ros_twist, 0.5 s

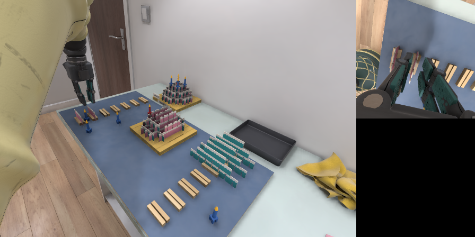R 779 224 893, -1 0 -100, 85 -53 -1, 22. Camera 232 -288 1229, 83 18 -53, 25 -97 6

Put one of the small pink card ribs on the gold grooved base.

twist: {linear: {x: 0.000, y: 0.004, z: -0.021}, angular: {x: 0.00, y: 0.00, z: 0.00}}
gripper: {position: 0.011}
